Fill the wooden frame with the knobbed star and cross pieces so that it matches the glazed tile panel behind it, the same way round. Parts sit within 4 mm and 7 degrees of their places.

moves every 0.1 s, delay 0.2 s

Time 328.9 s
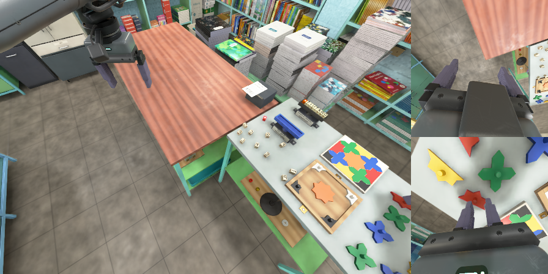C557 R683644279500600500400500495029e640546224 L441574346500600500600500503094e433514270

hold
hold
R500500500
hold
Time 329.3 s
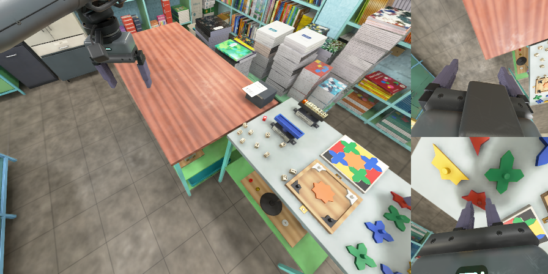C557 R684645279500600500400500493029e641547224 L441574346500600500600500503094e433514270

R500501500
R500505500
R500509500
R500511500
R500511500
hold
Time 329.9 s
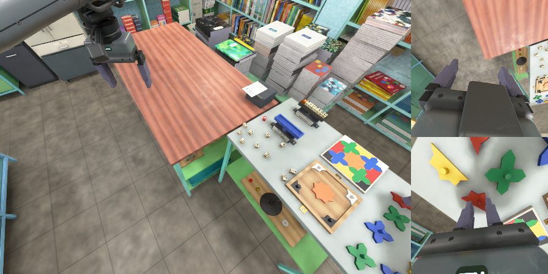C557 R684647279500600500400500493029e641548224 L441574346500600500600500503094e433514270

hold
R500500501500500500472
R500500500
hold
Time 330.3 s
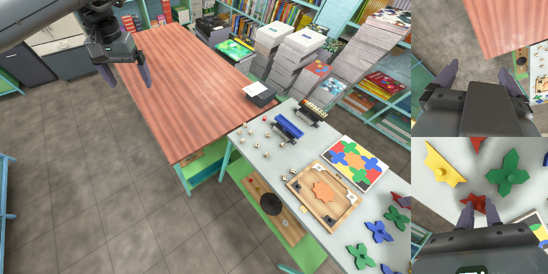C557 R684650279500600500400500493029e641550225 L441574346500600500600500503094e433514270

hold
hold
hold
hold
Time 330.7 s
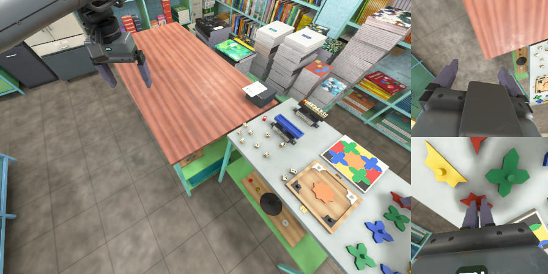C557 R684650279500600500400500493011e641549225 L441574346500600500600500503094e433514270

hold
R500495500
R500489500
R499483501501498500500
R495481501500495500500
R486483504500491500500e496483497
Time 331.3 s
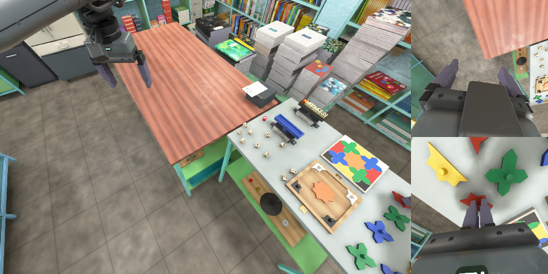C557 R684648279500600500400500493011e641548224 L441574346500600500600500503094e433514270

R477486507500486500500e495481496
R467492509500484500500
R461498510500483500500
R458500512500483501500
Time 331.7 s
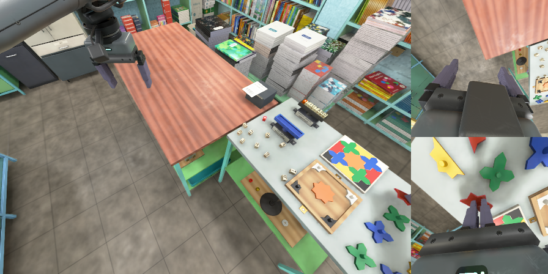C557 R676640281500600500403501476011e639540221 L441574346500600500600500503094e433514270

R457500513500483501500
R457500512500483500500
R457500512500483500500
R458500512500483501500e495492510
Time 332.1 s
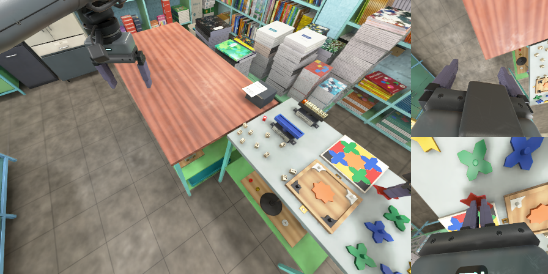C557 R657640286500600500413500451011e638537221 L441574346500600500600500503094e433514270

R458500512500483501500e494492512
R457500513500483500500
R457500512500483500500
R457500512500483500500
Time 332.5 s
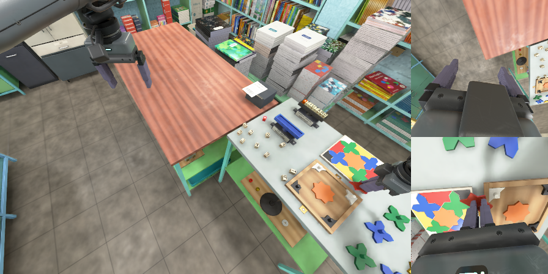C557 R638640291500600500429500430011e635534226 L441574346500600500600500503094e434514270

R458499513500483501500
R458499513500483501500
R459500512500483500500
R462501510500483500500
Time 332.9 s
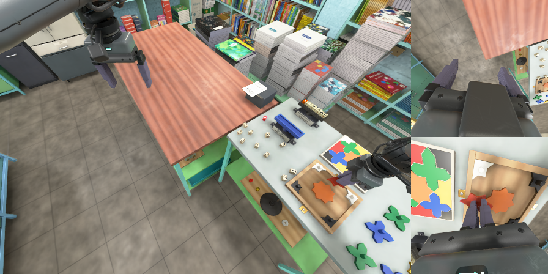C557 R621640296500600500447500415011e633531233 L441574346500600500600500503094e434514270

R468503509500484501500
R479508507500488501500
R489512503500492500500
R496512501501495500500
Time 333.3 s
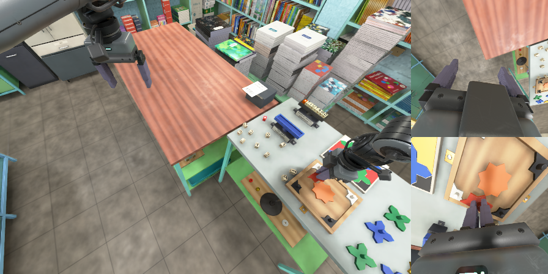C557 R603641301500600500473500404011e626528244 L441574346500600500600500503094e434514270

R499510500
R500506500
hold
hold
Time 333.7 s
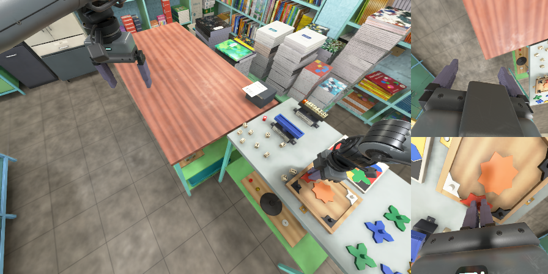C557 R601646301500600500479500402011e625530247 L441574346500600500600500503094e434514270

hold
R501501500
R501502500
R500504500
R499505500
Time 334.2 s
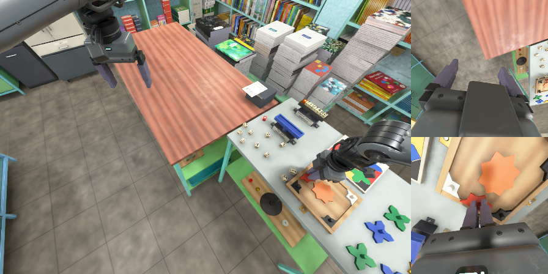C557 R602646301500600500478500402011e625530247 L441574346500600500600500503094e433514270

R499505501
R500505501
hold
hold
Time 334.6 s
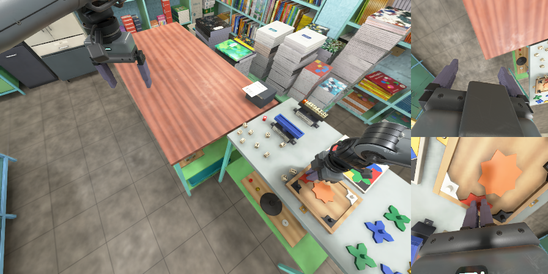C557 R601649301500600500478500402011e625531248 L441574346500600500600500503094e433514270

hold
R500500500500500500517
hold
hold
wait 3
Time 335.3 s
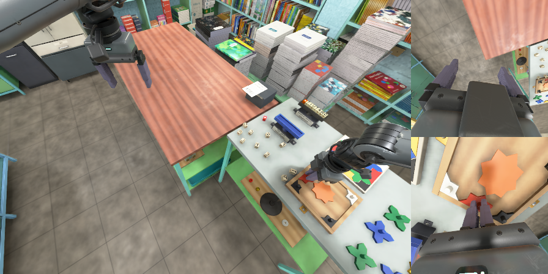C557 R601649301500600500478500402016e625531248 L441574346500600500600500503094e433514270

hold
hold
R500496500
R500491500
R503487498
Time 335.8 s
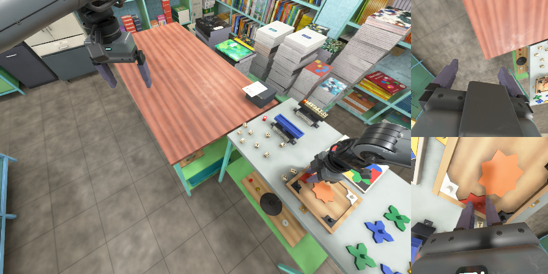C557 R601648301500600500478500402028e625531248 L441574346500600500600500503094e433514270

R508487494500498500500
R517491487500496500500
R526496481500495500500e511498475
R534499476499494500500
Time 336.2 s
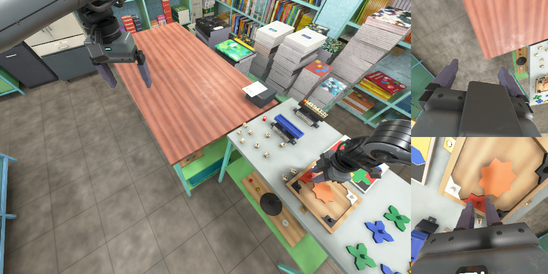C557 R604643300500600501481501402028e626529244 L441574346500600500600500503094e433514270

R537500473500494500500
R539500471500494500500
R539500471500494499500
R540500472500494499500e500491474
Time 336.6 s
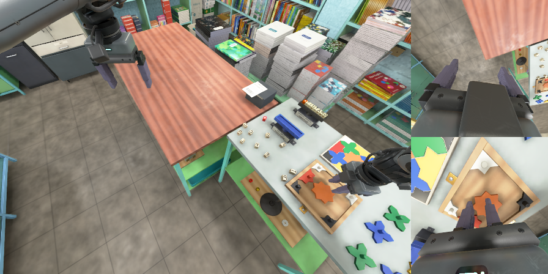C557 R619643289499600501489501401028e632530231 L441574346500600500600500503094e433514270

R540500471499494500500e496487479
R540500470499494500500e496488481
R539500471500494499500e496490483
R539500471500494499500e495491486
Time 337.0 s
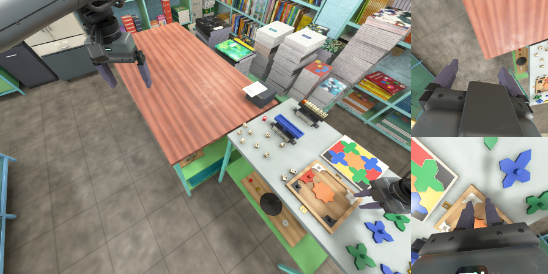C557 R640643274499600500500500400028e633526216 L441574346500600500600500503094e433514270

R540500471500494500500e496493489
R540500472500494500500e497495491
R540500472500494500500e498496493
R539500471500494500500
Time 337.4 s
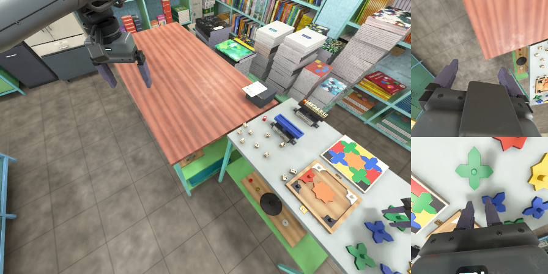C557 R655643263500600500508500400028e632523211 L441574346500600500600500503094e433514270

R539500472500494499500
R536500474500495499500
R532500477500495500500
R523502483500495500500
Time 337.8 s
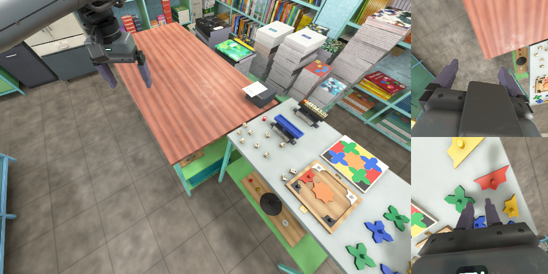C557 R675643250500600500519500402028e632523209 L441574346500600500600500503094e433514270

R513505490500496500500
R505506496
R502506499
hold
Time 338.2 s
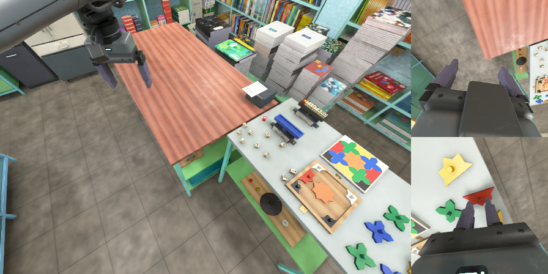C557 R682645245499600500524501403028e633525209 L441574346500600500600500503094e433514270

hold
hold
R499505500
R499510500
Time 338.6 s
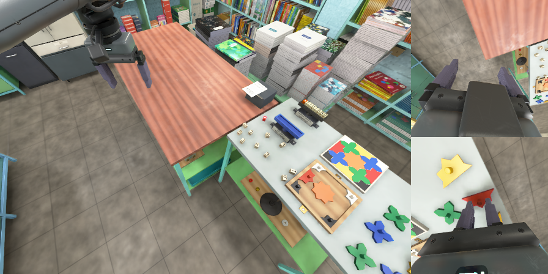C557 R682646245500600500524500403028e634526209 L441574346500600500600500503094e433514270

R500512500
R500510500
R500505500
R500502500
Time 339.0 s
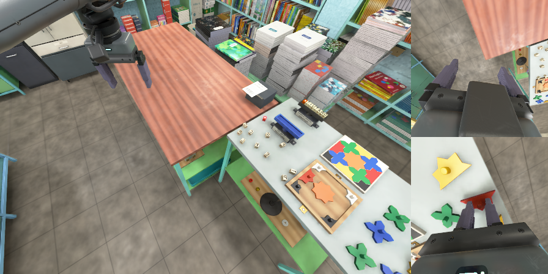C557 R682650245500600500524500403028e635528210 L441574346500600500600500503094e433514270

hold
R500500500500500500472
hold
hold
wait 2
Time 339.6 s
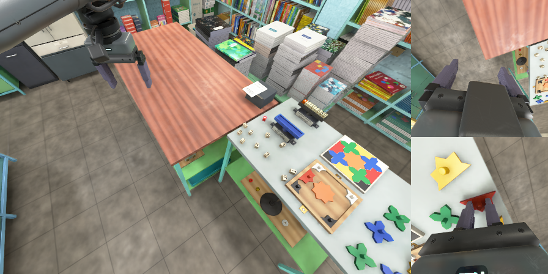C557 R682651244500600500524500403028e635529210 L441574346500600500600500503094e433514270

hold
hold
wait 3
R500495500
R500489500
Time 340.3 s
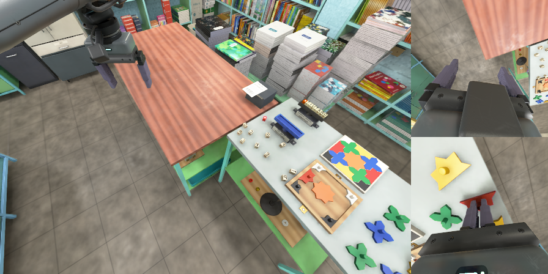C557 R682651244500600500524500403011e635529210 L441574346500600500600500503094e433514270

R499483501500502500500
R496480502500504500500
R490482505500509500500
R483486508500515500500
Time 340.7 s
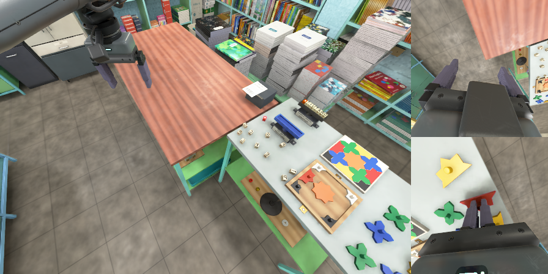C557 R681644245500600500521500402011e633524208 L441574346500600500600500503094e433514270

R476493511499518500500
R471498514500518500500
R469500515500518500500
R468500515500518501500
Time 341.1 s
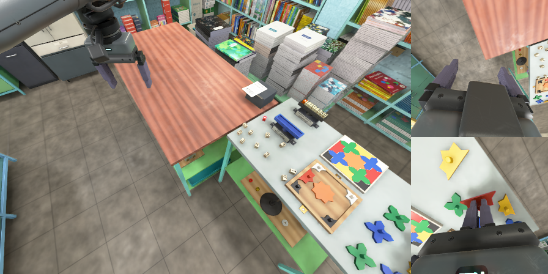C557 R671640250500600500496500400011e631521205 L441574346500600500600500503094e433514270

R468500516500518501500
R468500516500518500500
R468500515500518500500
R468500515500518501500
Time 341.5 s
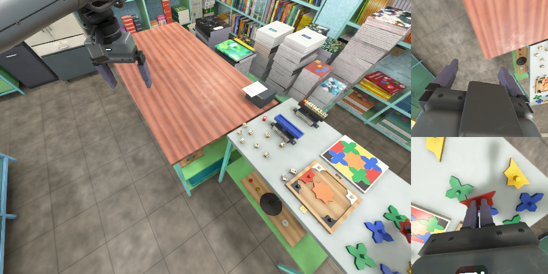C557 R657640256500600500468500405011e631522203 L441574346500600500600500503094e433514270

R469500515500518501500e503504504
R469500515500518500500
R468501516500518500500
R468501516500518500500
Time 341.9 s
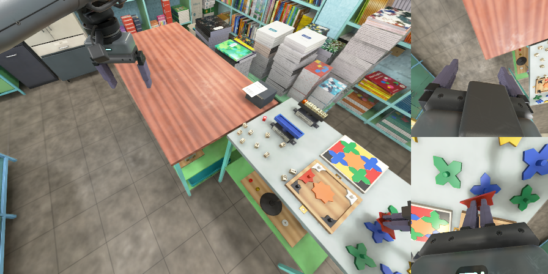C557 R642640263500600500443500418011e633524204 L441574346500600500600500503094e433514270

R469500515500518500500
R469500515500518501500
R472501514500518501500
R477503511500518500500
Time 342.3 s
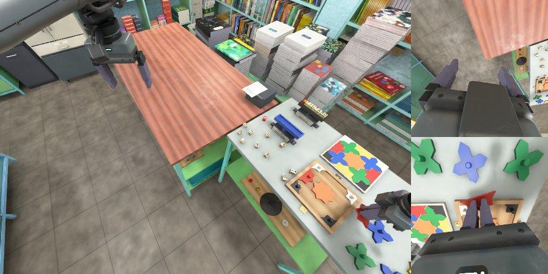C557 R628640270500600500423500437011e636530207 L441574346500600500600500503094e433514270

R484508507500514500500
R491512504500509500500
R497513502
R500510501500501500500
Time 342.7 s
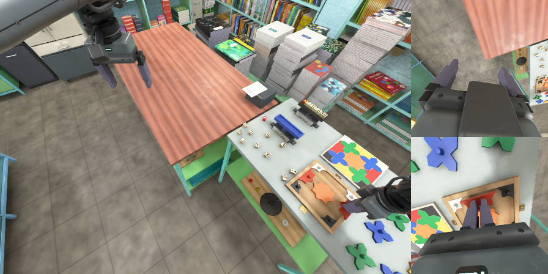C557 R620643273500600500411500454011e639536212 L441574346500600500600500503094e433514270

R500506500
R500502500
hold
hold
